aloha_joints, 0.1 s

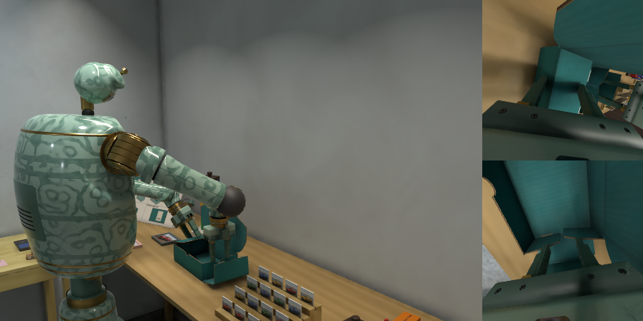R joints 61 36 -84 95 88 -93 8, 433 -168 840, 1 0 -100, 99 -16 1, 50. L joints 51 30 -74 88 83 -54 57, 478 38 851, 18 -58 -79, -13 -81 57, 61. Torso joints 389. Base. Camera -571 -1318 1459, 69 71 -17, 72 -70 -1
[0.887, 0.529, -1.284, 1.528, 1.442, -0.935, 1.000, 0.56, 1.056, 0.622, -1.470, 1.659, 1.545, -1.632, 0.143, 0.45, 0.389, 0.000, 0.000, 0.000]

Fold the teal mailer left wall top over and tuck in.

[0.905, 0.502, -1.327, 1.574, 1.256, -1.012, 1.193, 0.50, 1.045, 0.616, -1.473, 1.641, 1.534, -1.620, 0.133, 0.46, 0.388, 0.000, 0.000, 0.000]
